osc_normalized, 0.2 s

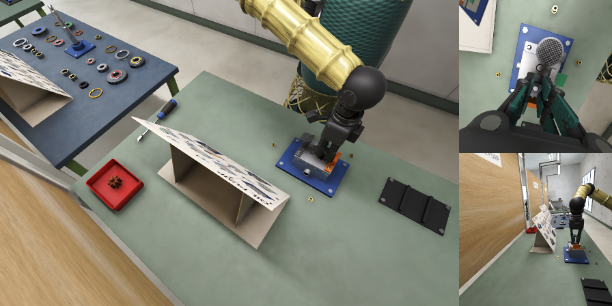R 713 50 116, 1 0 -100, -98 22 -1, 16. Base. Camera 1121 -19 674, -44 -29 -85, -43 90 -8

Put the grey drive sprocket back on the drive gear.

[0.001, -0.003, 0.000, 0.000, 0.000, 0.000, 0.43, 0.000, 0.000, 0.000]
